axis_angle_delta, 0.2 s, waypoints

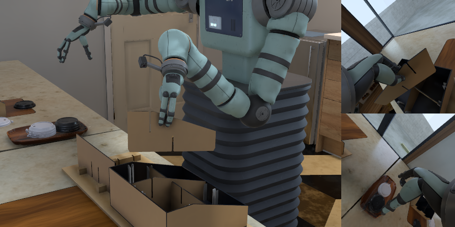R 443 -345 277, 0 0 -100, 100 0 0, 81, tips 13 -10 103, 18 89 104, 3 90 105. L 454 268 228, 21 5 -98, -41 -90 -14, 0, tips 13 -33 104, 20 -43 106, 4 -44 106. Base. Camera 954 1116 556, -50 -81 -30, -85 52 0

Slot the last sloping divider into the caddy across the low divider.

right position: 0.0 0.0 0.0; rotation: -0.79 -0.62 0.00 0.1; thumb: 0.0 0.0 0.0
left position: 1.0 4.3 0.0; rotation: 0.05 0.00 1.00 11.7; thumb: 0.1 -1.6 -0.7; index: -0.2 0.8 -0.3; middle: 0.0 0.7 -0.4
base: 0.0 0.0 0.0
